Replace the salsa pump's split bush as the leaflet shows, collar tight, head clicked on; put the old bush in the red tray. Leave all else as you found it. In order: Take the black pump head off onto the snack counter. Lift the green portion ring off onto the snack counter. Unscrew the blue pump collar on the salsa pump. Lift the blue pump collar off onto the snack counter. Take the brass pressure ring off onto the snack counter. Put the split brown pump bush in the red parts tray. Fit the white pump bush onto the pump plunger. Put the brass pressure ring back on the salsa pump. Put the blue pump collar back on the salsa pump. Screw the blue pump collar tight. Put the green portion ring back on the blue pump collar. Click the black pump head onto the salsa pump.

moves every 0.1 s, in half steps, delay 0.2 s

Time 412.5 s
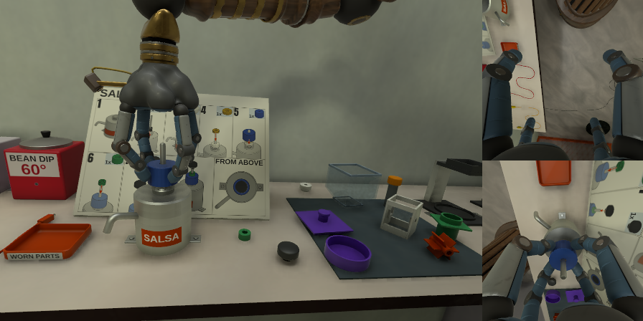C516 R467537358500600500566500575051t500466679i536500680m501537679r465501679e560448401 L415494270499600509579506439195t500610679i610500679m500390679r390500679e425470171

R504496498500408500500
R504496498499404501500e493478502
R504496498499404501500r541500473
R504496498500404500500e490480499
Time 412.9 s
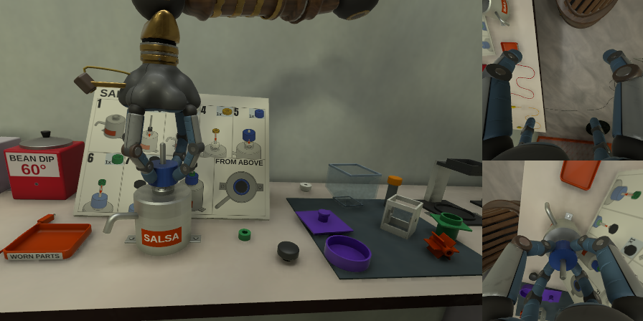C516 R467538359500600500527500596046t500468678i534500678m500534678r467500678e559445401 L415494270499600508579506439195t500610679i610500679m500390679r390500679e426470171

R504496498500406500500
R503496500500408500500e494482500
R503498500500408500500
R503498500500408500500e493484499
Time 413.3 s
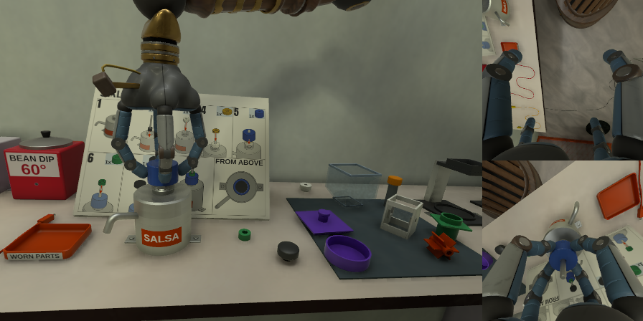C516 R467537359500600500464500593046t500468678i534500678m500534678r467500678e558440402 L415494270499600509579506439195t500610679i610500679m500390679r390500679e426470171

R503498500499408499500
R503498500500408500500e491488498
R504498498500408500500
R503496500500406500500e491486498
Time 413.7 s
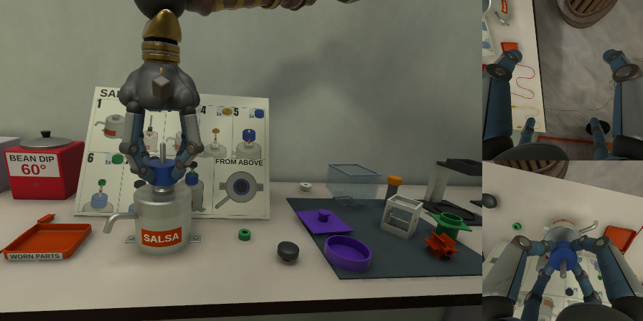C516 R467537359500600500412500547046t500468678i534500678m500534678r467500678e558437402 L415494270499600509579506439195t500610679i610500679m500390679r390500679e426470171

R503496500500406500500
R503498500500408500500e490488496
R503498500500408500500
R503498500500408500500e490488496
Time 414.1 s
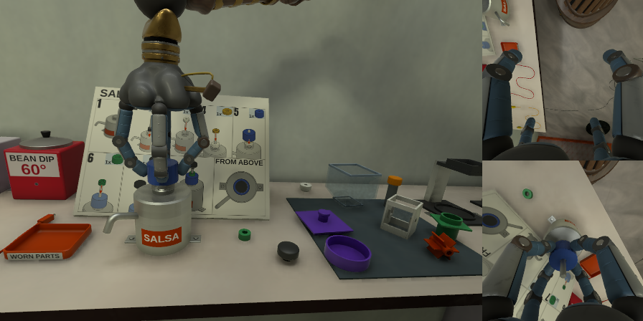C516 R467537359500600500405500469046t500468678i534500678m500534678r467500678e557434402 L415494270499600509579506439195t500610679i610500679m500390679r390500679e426470171

R503498500500408500500
R503496500500408500500e494492497
R503498500500408500500r541501473
R503498500500408500500e488492495
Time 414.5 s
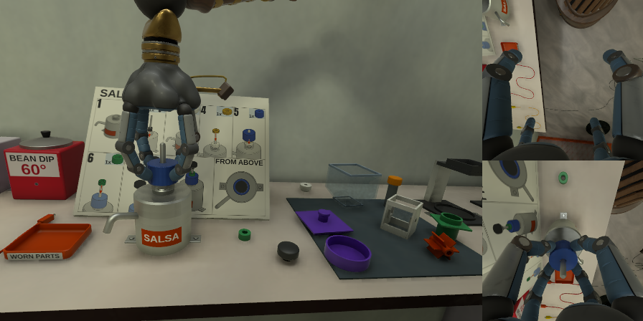C516 R467537359500600500447500415046t500468678i534500678m500534678r467500678e556431402 L415495270499600509579506439195t500610679i610500679m500390679r390500679e426470171

R501498499500406500500
R501496499500406500500e494492497
R501496499500408500500e494490497
R501496499501408501500
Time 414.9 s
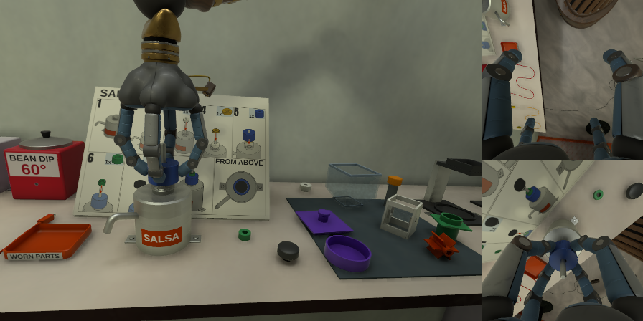C516 R467537359500600500507500400046t500468678i534500678m501534678r467501678e555429401 L415495270499600509579506439195t500610679i610500679m500390679r390500679e426470171

R501496499500408503500e494494497
R501496499499408501500
R503496500500408500500e494492497
R504496498500408500500
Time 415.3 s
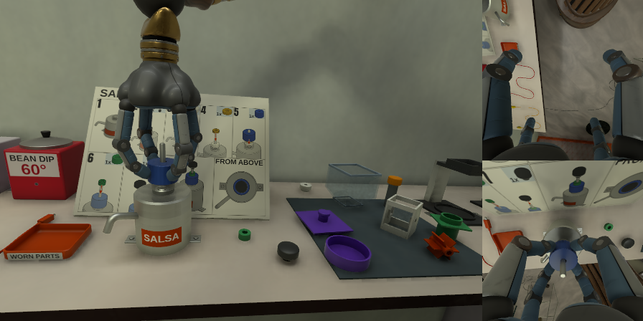C516 R467537359500600500570500429046t500468678i534500678m501534678r467501678e554427401 L415495270499600509579506439195t500610679i610500679m500390679r390500679e426470171

R503494497500408500500e494490497
R501494499500410500500
R501496499500438500500
R503498500
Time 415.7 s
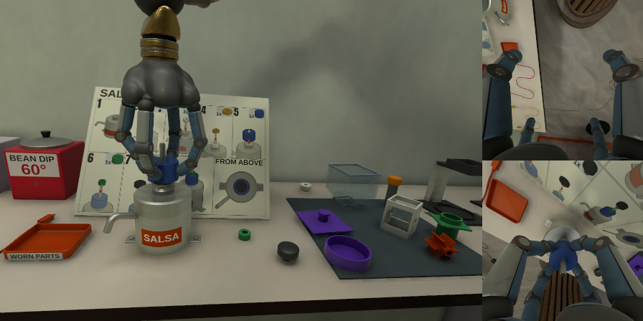C516 R467536359500600500600500500046t500468678i534500678m501534678r467501678e554425401 L415495270499600509579506439195t500610679i610500679m500390679r390500679e425470172

hold
hold
R503480500
R503460500500504500500e500476500
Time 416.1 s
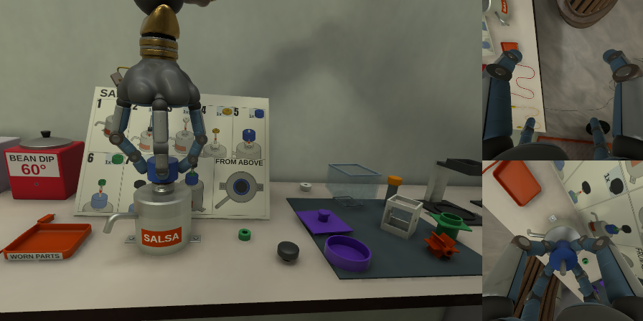C516 R467536359500600500596500527046t500468678i534500678m501534678r467501678e553425401 L415494270499600509579506439195t500610679i610500679m500390679r390500679e425471172

R504442498e506466503
R504434496500506500500e504464501
R503434497500506500500e507460501
R507440498500506500500
